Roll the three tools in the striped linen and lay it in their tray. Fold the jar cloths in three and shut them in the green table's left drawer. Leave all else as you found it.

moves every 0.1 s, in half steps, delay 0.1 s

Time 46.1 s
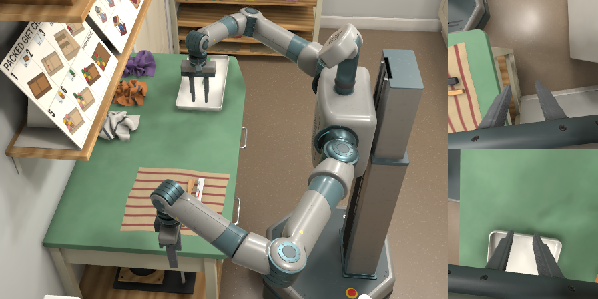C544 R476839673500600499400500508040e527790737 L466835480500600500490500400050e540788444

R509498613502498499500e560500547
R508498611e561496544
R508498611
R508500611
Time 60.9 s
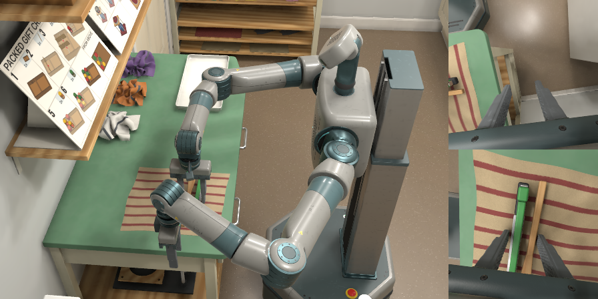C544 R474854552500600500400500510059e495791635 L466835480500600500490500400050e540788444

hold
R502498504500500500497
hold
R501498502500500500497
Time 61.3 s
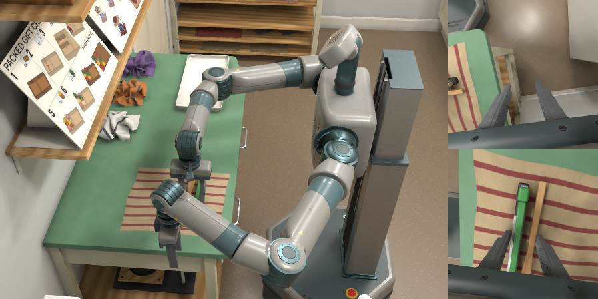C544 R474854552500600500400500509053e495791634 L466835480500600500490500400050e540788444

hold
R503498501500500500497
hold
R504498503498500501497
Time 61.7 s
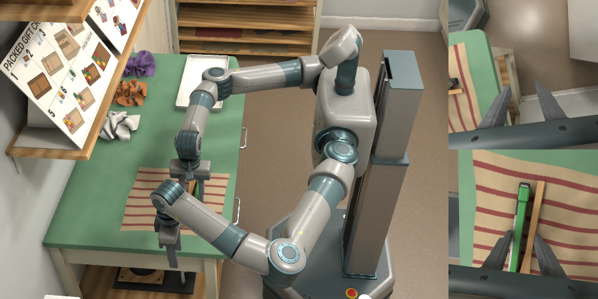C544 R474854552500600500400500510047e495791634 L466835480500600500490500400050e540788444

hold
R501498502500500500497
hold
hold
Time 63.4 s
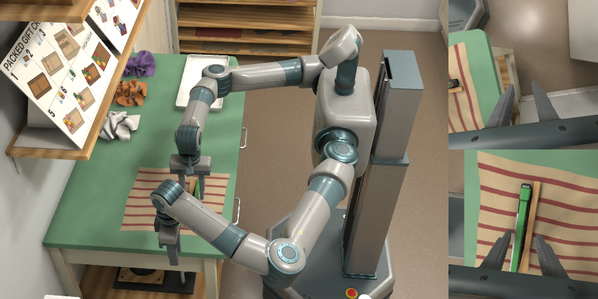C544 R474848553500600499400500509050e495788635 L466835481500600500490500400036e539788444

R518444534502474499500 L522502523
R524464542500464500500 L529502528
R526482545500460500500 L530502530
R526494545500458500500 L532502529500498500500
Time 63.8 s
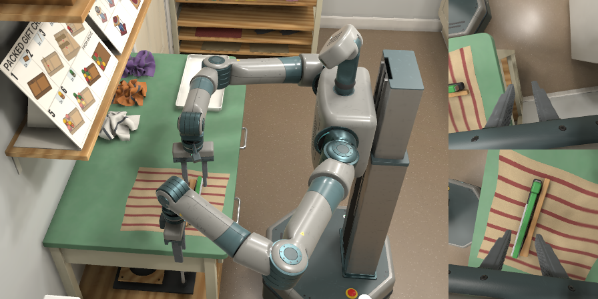C544 R477839558500600500400500493050e495783640 L470836484500600500490500400036e541789443

R525498543502458499500 L532502529
R526498541502460499500 L533502528
R526498541500460500500 L532502529
R527498543500460500500 L532502529
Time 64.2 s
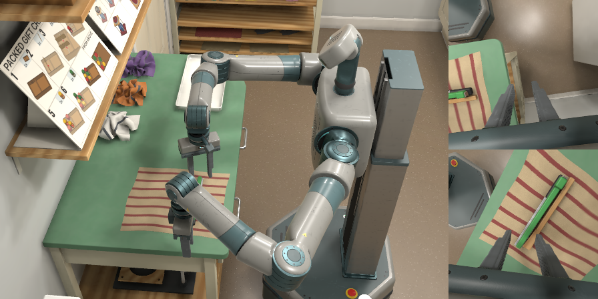C544 R482839566500600500406500467050e494783648 L475837489500600500491500400036e542789443

R525500544500458500500 L532502529
R526500541502458499500 L532504529
R526500536501458497500 L531504532
R527502529501460497500 L530506535
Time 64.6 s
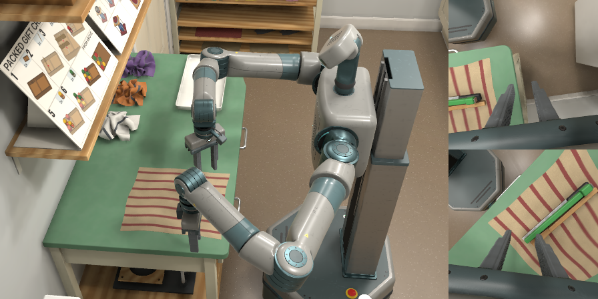C544 R486839573499600500418499443050e493784656 L480838494500600499491499400036e544790442

R527504520500460500500 L529506537
R527504514500460500500 L528508540
R528506507500458500500 L527508543
R527506505502458499500 L525510543
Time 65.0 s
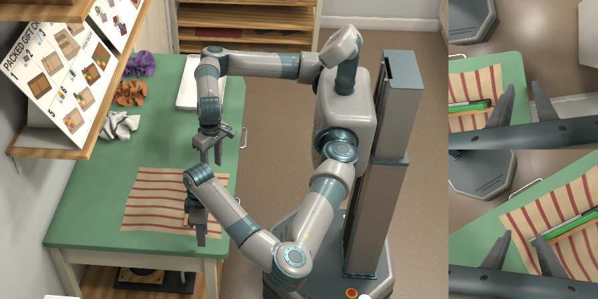C544 R491840576500600500435500424050e493785660 L485839501500600499491499400036e543790442

R529508504500458500500 L525510543
R529508504500460500500 L527510543e487496506
R529508504500460500500 L527508543
R527506505500460500500 L527508543
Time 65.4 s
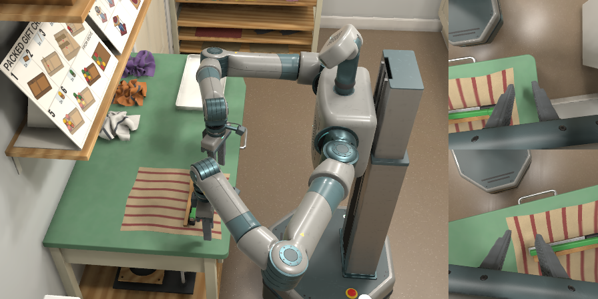C544 R495842577500600500457500410050e493787661 L490842509500600499491499400036e541790443

R527506505500458500500 L526508541
R524506504500464500500 L524508537
R522506505500468500500e501490502 L520506533
R517504503500476500500e502478504 L517504527
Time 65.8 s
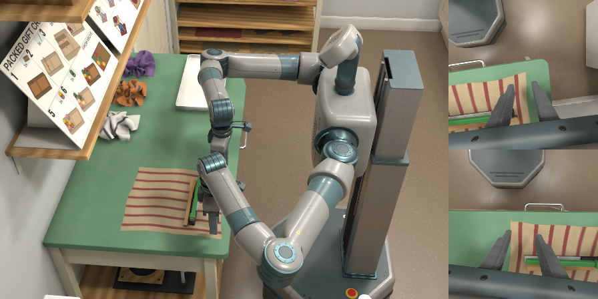C544 R500843577500600500480500402050e493789661 L494843515500600499491499400036e538789445

R512502503500482500500e502476504 L512502521
R508500503e501488502 L508500512
hold
hold
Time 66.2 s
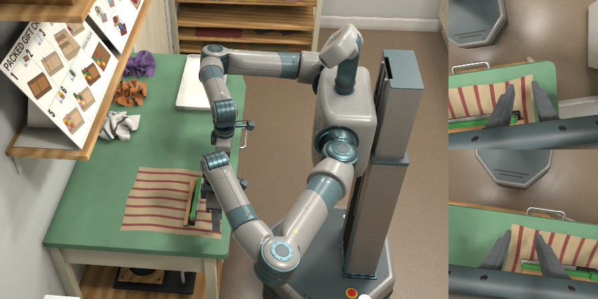C544 R502844578500600500490500400050e493785662 L496844519500600500491500400036e536789446

hold
L504498503
R502498504 L503498505
R503498505 L503498507 B500502500
R502498510 L502498510 B500504500
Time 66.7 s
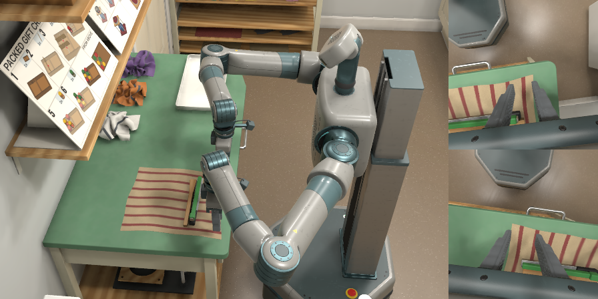C544 R501844578500600500490500400050e493785662 L496844519500600500491500400036e536789446

R503498512 L502498510 B500505500
R502498514 L502498514 B500506500
R504498518 L502498519 B500508500
R504498522 L504498522 B500509500
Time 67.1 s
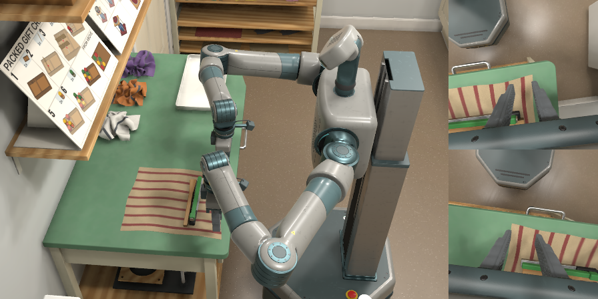C544 R501844578500600500490500400050e493785662 L496844518500600500491500400036e534789445

R505498524 L505498524 B500510500
R504498527 L504498527 B500511500
R505498529 L505498529 B500512500
R504500531 L504498531 B500513500
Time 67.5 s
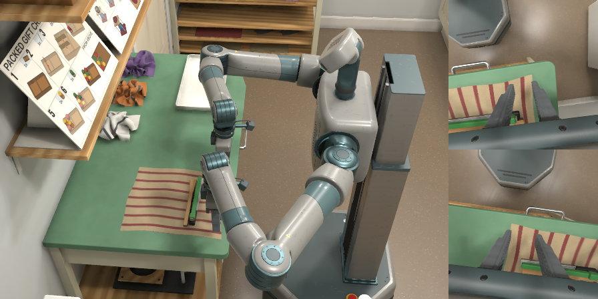C544 R501844577500600500490500400050e493785661 L495844518500600500491500400036e530789443

R505498533 L505498535 B499514500
R504498536 L504498536 B499514500
R506498537 L506498537 B500515501
R505498539 L505498539 B500516501
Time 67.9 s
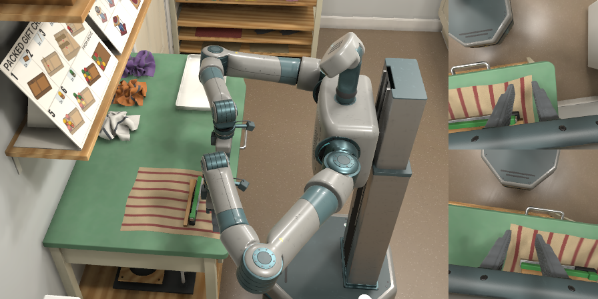C544 R501844577500600500490500400050e493785661 L496844518500600499491499400036e525788440

R505500539 L505498539 B500516500
R505498539 L505498539 B500516500
R504498542 L506496541e467492529 B500517500
R504498542 L504498542e467492529 B500517500
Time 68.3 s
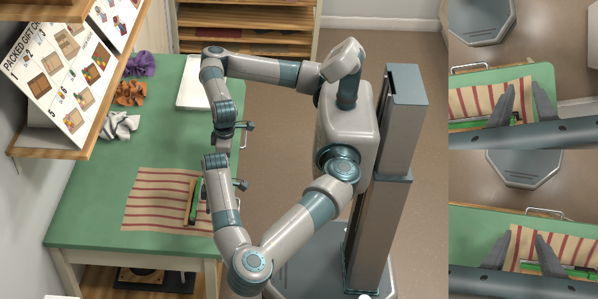C544 R501844577500600500490500400050e493786661 L496844518500600499491499400036e519788438

R506500541 L505498539e468492531 B500516500
R505500539 L506498541e468494531 B499516500
R505498539 L506496541 B499516500
R504498538 L505496539 B500516500
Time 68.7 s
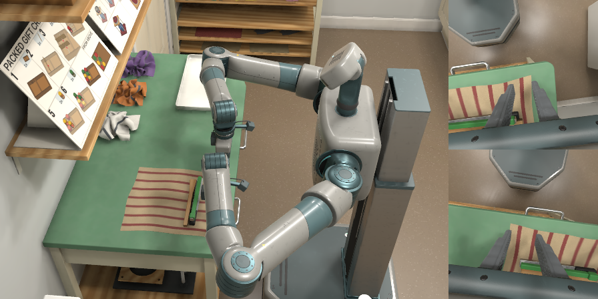C544 R502844577500600500490500400050e495786661 L496844518500600499491499400036e512786436

R504498538 L504498538 B500515500
R504500536 L504500536 B500515500
R505498535 L505498535 B500514500
R505498533500498500500 L506498531 B500513500
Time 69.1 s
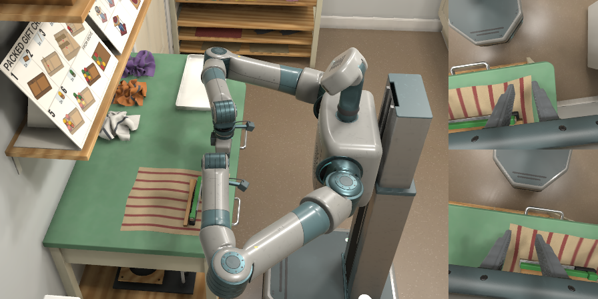C544 R501844576500600500490500400050e496787660 L496844517500600499491499400036e506785435

R504498531 L506498531 B500511500
R504498527 L505498529 B500510500
R503498525 L503498525 B500510500
R504498522 L503498521 B500509500
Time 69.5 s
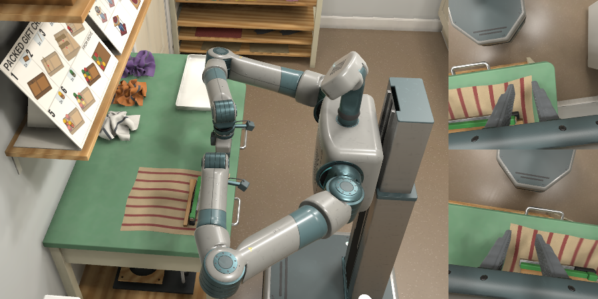C544 R501844577500600500491500400050e498788661 L496844518500600499491499400036e502785434

R504498518 L504498518 B500507500
R503498516 L503498516 B499506500
R502498514 L502498514 B499504500
B500503500
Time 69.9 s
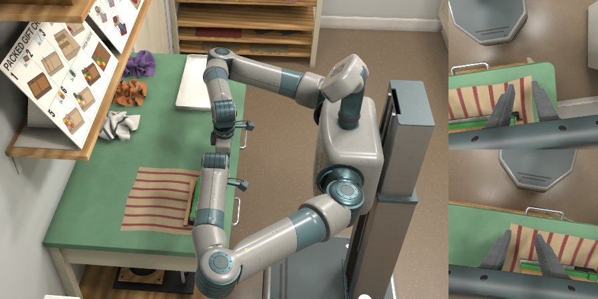C544 R501844577500600500491500400050e499788661 L496844518500600500491500400036e499784434

R503500505 L503498505
R502500504 L502498504
hold
hold
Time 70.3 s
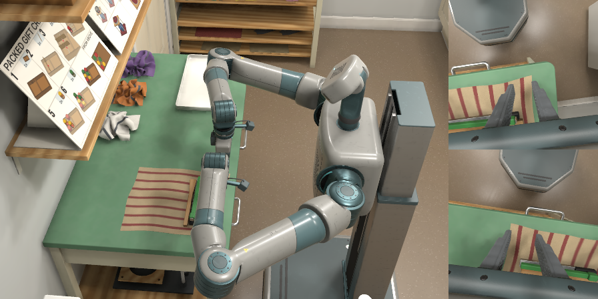C544 R501844577500600500491500400050e499788661 L496844518500600500491500400036e499784434

hold
hold
E507501
E530503
E560507
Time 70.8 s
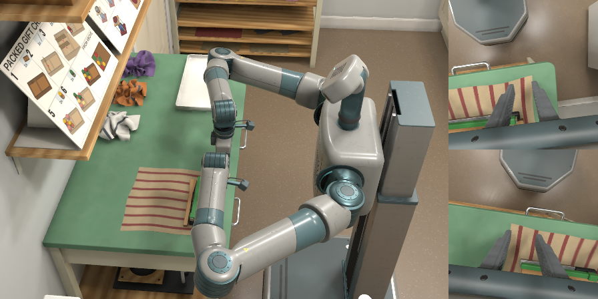C544 R501844577500600500491500400050e499788661 L496844518500600500491500400036e499784434

E584509
E589510
E571508
hold
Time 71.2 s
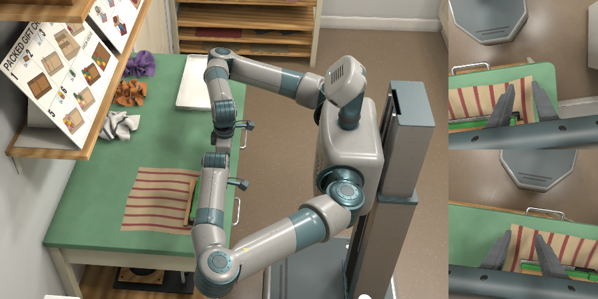C544 R501844577500600500491500400050e499788661 L496844518500600500491500400036e499784434

hold
hold
hold
hold
hold
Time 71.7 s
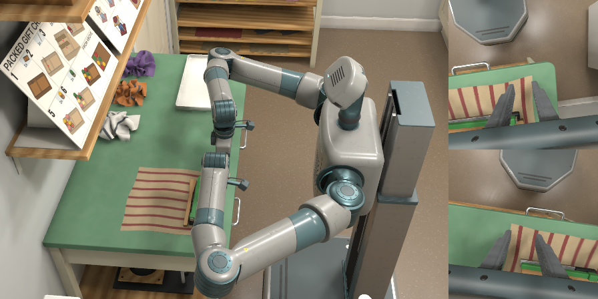C544 R502844577500600500491500400050e499788661 L496844518500600500491500400036e499784434

hold
R502506500500500500486 L502504502
R502514500 L502512504
R502524502 L502522506
R502530502 L500530506
R502534502 L500534506
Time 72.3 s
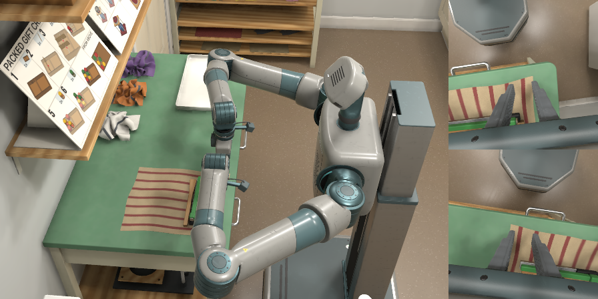C544 R502846577500600500491500400036e499790661 L496846518500600500491500400036e498785435

R502536500 L502534506
R500530500 L502528506
R502522500 L502522504
R502512500 L502512502
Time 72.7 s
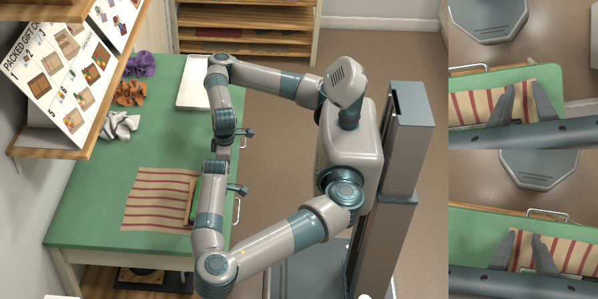C544 R501852577500600500491500400036e499794661 L496852519500600500491500400036e497789436

L502504500
hold
hold
hold
L502498500
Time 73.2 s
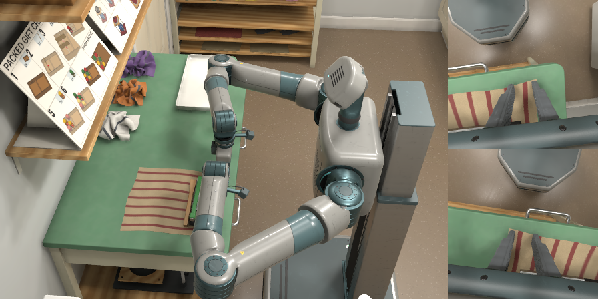C544 R502854577500600500491500400036e499796661 L496854519500600500491500400036e497791436

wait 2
R502500502 L502500500
hold
R502502502 L502502500
R502504500 L502504500
R502504500 L502504500
R502504500 L502506500
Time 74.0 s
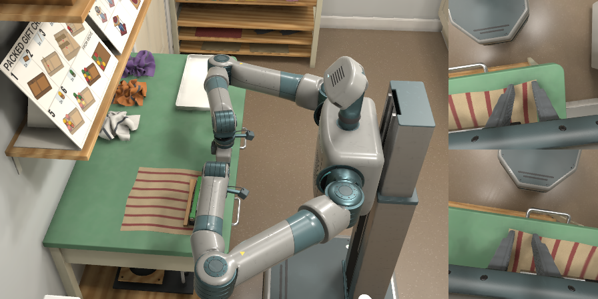C544 R502855577500600500491500400036e499796661 L496855519500600500491500400036e497791435

R502504500
hold
hold
R502504500500500500497 L502504502498500500497
R502504496500500500496 L502504504
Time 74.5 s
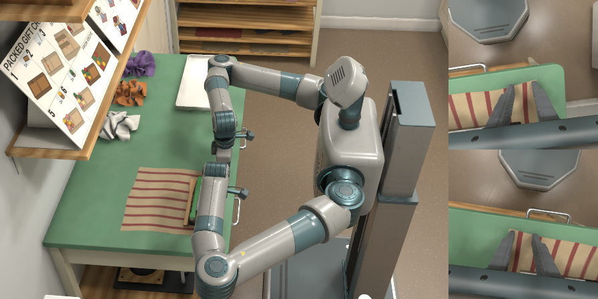C544 R502855577500600500491500400036e499796661 L496855519500600500491500400036e498791435

R500504494 L502502506500500500497
R500502492500500500497 L502502508
R500502492 L502504508500500500497
R500502492500500500497 L502502508
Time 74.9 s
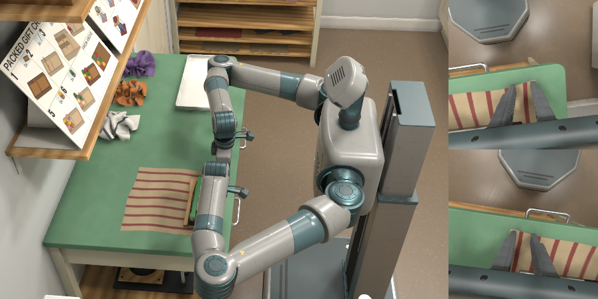C544 R501855577500600500491500400029e499796660 L496855520500600500491500400031e497791436

R502504492 L504502508500500500497
R502502492498500500497 L504502510
R502502490 L504502510500500500497
R502504492498500500497 L502504510
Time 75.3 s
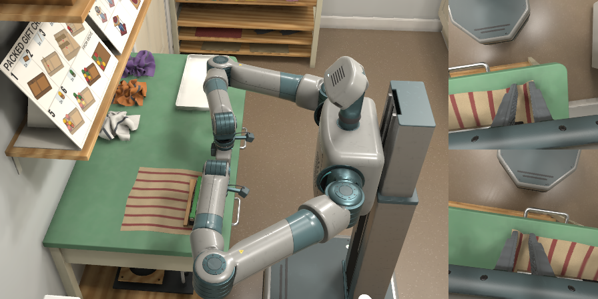C544 R501855575500600500491500400023e498796659 L496855521500600500491500400024e496791437

R502504492 L502502510500502500497
R500502492500500500497 L502502510
R500502492 L502504508500500500497
R502504494500500500497
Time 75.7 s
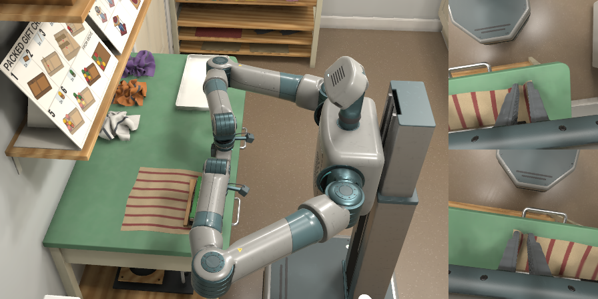C544 R501855574500600500491500400017e498796658 L496855522500600499491499400018e495791438

L502502504500500500497
R502502498498500500497
L502502502500500498497
R502502500500500500497
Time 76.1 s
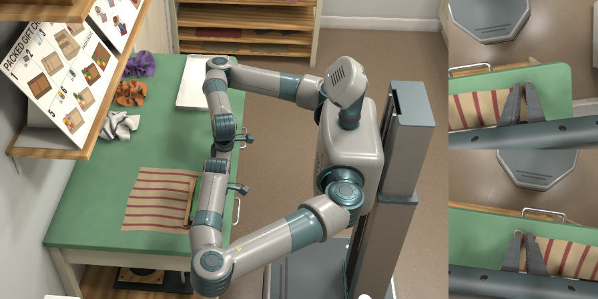C544 R501855574500600500491500400011e498796657 L496855523500600499491499400012e495791439

L502502500500500500497
R502502500500500500497
hold
hold
